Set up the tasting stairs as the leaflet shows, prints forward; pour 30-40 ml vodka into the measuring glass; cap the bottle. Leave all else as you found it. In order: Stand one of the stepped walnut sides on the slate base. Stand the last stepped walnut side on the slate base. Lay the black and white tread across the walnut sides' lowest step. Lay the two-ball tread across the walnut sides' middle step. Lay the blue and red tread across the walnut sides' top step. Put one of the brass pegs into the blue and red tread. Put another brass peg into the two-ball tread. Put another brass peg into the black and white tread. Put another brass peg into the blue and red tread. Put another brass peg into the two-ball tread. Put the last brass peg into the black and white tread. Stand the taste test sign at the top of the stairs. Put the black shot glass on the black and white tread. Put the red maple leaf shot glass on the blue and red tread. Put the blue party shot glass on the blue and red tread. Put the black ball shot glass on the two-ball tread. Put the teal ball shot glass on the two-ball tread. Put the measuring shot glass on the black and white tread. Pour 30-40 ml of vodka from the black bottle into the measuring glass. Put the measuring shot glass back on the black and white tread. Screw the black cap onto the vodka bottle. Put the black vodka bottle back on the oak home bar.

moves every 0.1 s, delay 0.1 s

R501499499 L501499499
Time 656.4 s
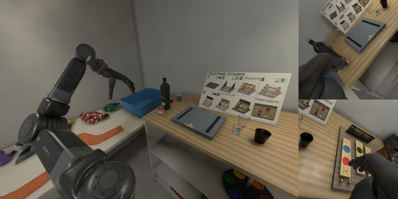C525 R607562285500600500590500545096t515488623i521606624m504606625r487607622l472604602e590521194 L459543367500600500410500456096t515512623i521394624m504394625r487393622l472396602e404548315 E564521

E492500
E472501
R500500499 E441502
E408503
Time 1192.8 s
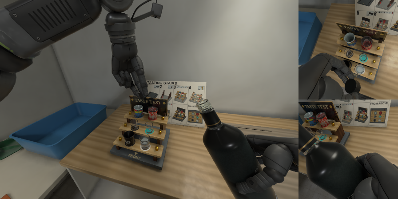C525 R543561283428569490515530594058t512512624i520584625m504585626r487589622l472599605e632542215 L495527319536589471545456422024t515475624i524435626m506436625r490458556l478458551e421506289 E514517

L538477469495494495500e534484491
L537479470495494495500e532486491
L536483471495494496500e532488490
L531493474496495497500
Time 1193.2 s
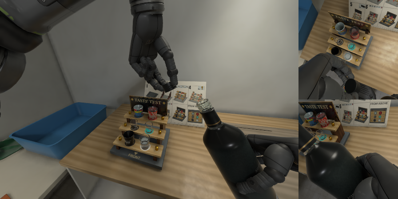C526 R543561283428569490515530594058t512512624i520584625m504585626r487589622l472599605e632541215 L511517307544584469549449429024t515475624i524435626m506436625r490458556l478458551e434499285 E514517

L522509482
L511514490
L503508496
hold
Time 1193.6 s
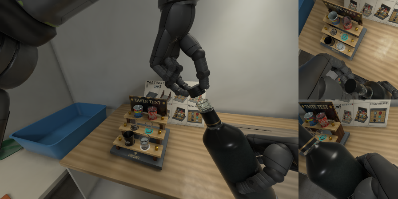C525 R543561283428569490515530594058t512512624i520584625m504585626r487589622l472599605e632541215 L522518299547582468551445433024t515475624i524435626m506436625r490458556l478458551e441497284 E514517

hold
hold
hold
hold
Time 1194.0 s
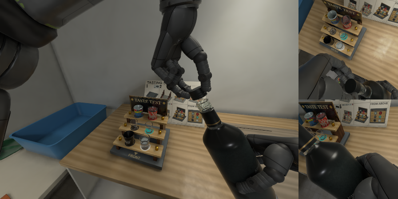C525 R543561283428569490515530594058t512512624i520584625m504585626r487589622l472599605e632541215 L523519299548582468550445433024t515475624i524435626m506436625r490458556l478458551e441497284 E514517

R498497500 L497500500
hold
R498496499 L497499500
hold
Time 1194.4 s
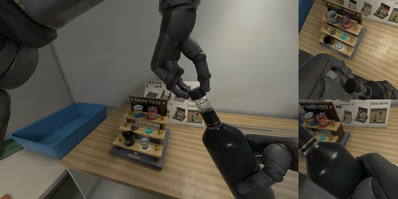C525 R542561283428569490515530594058t512512624i520584625m504585626r487589622l472599605e632541215 L522520299548582468550445433024t515475624i524435626m506436625r490458556l478458551e441497284 E514517

hold
L500501498
L502503497501500500500
L503504497
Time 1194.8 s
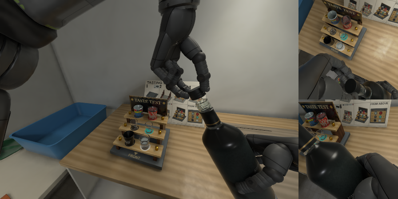C525 R542561283428569490515530594058t512512624i520584625m504585626r487589622l472599605e632541215 L522520299548582468550445433024t515475624i524435626m506436625r490458556l478458551e441497284 E514517

L502503497
L501503497
L500503497
L500503497t500486497m500504499r500499500
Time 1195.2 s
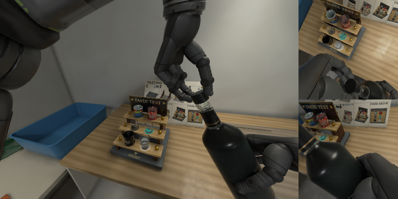C525 R542561283428569490515530594058t512512624i520584625m504585626r487589622l472599605e632541215 L524521298548582469550446433024t515475624i524435626m506436625r490458556l478458551e442498285 E514517

L501503497
L502503497
L502504497
L501504497
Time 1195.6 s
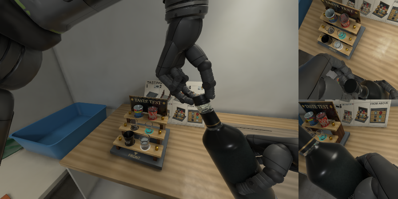C525 R542561283428569490516530594058t511512623i520584625m504585626r487590622l472599605e632541215 L525523298548582469550446433024t515475625i523435625m506436625r490457556l478458551e442498285 E514517

L500502498
R499497499 L499501498
L499502498t503486497i499508498m499505498
L499501498
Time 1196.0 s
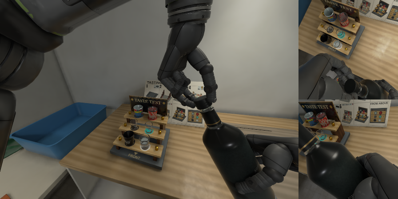C525 R542561283428568490516530594058t512512624i520584625m504585626r487590622l472599605e632541215 L526524297548582469550445433024t514475624i523435625m506435625r490457556l478458551e442498285 E514517

hold
hold
hold
hold
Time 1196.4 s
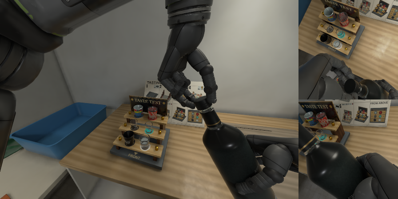C525 R542561283428568490516531594058t511512623i520584625m504585626r487590622l472599605e632541215 L526525297548582469550445433024t514474625i524435625m506435625r490457556l478458551e442498285 E514517

hold
hold
hold
hold
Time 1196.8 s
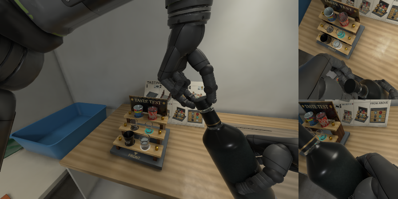C525 R542561283428568490516531594058t511512623i520584625m504585626r487590622l472599605e632541215 L526525297548582469550445433024t514474625i524435625m505435625r490457556l478458551e442498285 E514517

hold
hold
hold
hold
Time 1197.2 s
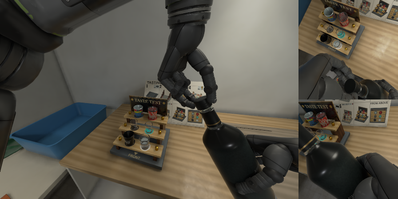C525 R542561283428568490516531594058t511512623i520584625m504585626r487590622l472599605e632541215 L526525297548582469550445433024t514474625i524435625m505435625r490457556l478458551e442498285 E514517

hold
Lt504486497
hold
hold
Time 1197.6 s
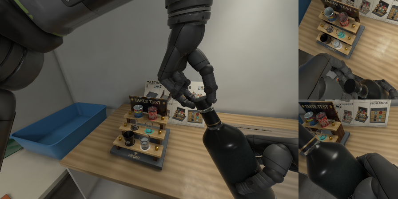C525 R542561283428568490516531594058t511512623i520584625m504585626r487590622l472599605e632541215 L526525297548582469550445433024t514474625i524435625m505435625r490457556l478458551e442498285 E514517

hold
hold
hold
hold
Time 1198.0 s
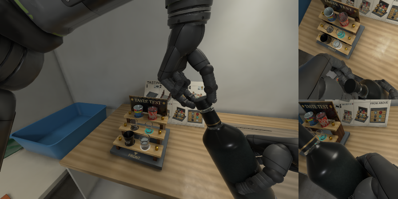C525 R542561283428568490516531594058t511512623i520584625m504585626r487590622l472599605e632541215 L526525297548582469550445433024t515475625i524435625m505435625r490457556l478458551e442498285 E514517

hold
L499500498501501500500t504477493i498513496m500509496r500500501l500500501
Lt505466487i497518494m500515494
L499500498501501500500t505464485i497519493m500515493
